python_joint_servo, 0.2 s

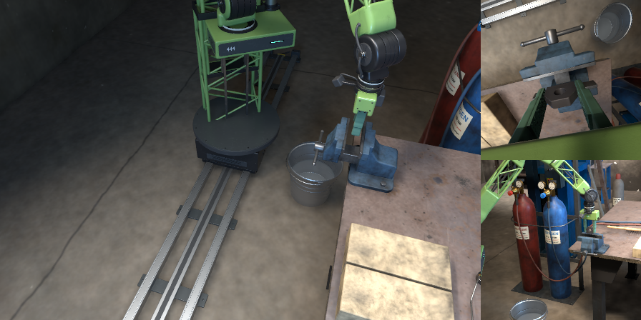R joints -9 40 99 0 41 133, 863 124 153, 0 0 -100, -83 56 0, 49. Torso joints 578. Base. Camera 1519 -404 841, -66 19 -73, 28 96 -1
arm.servo_j([-0.152, 0.689, 1.733, 0.003, 0.720, 2.313])
arm.gripper.move(0.049)
torso.move(0.578)
base.move(0.000, 0.000, 0.000)

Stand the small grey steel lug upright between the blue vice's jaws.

arm.servo_j([-0.154, 0.709, 1.742, 0.003, 0.692, 2.314])
arm.gripper.move(0.040)
